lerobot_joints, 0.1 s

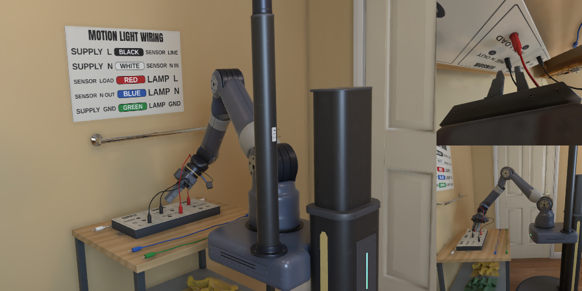R joints 18 57 79 57 58 -121, 596 -8 87, 27 66 -70, -91 41 5, 25. Torso joints 486. Base. Camera -751 886 516, 75 -64 -15, -65 -76 -4
{"j1.pos": 18.1, "j2.pos": 56.8, "j3.pos": 79.0, "j4.pos": 57.5, "j5.pos": 57.7, "j6.pos": -121.0, "grip.pos": 23, "t1.pos": 486.0, "forward.pos": 0.0, "left.pos": 0.0, "turn_left.pos": 0.0}

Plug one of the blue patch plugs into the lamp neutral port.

{"j1.pos": 19.6, "j2.pos": 52.3, "j3.pos": 84.8, "j4.pos": 60.1, "j5.pos": 53.2, "j6.pos": -117.1, "grip.pos": 23, "t1.pos": 486.0, "forward.pos": 0.0, "left.pos": 0.0, "turn_left.pos": 0.0}
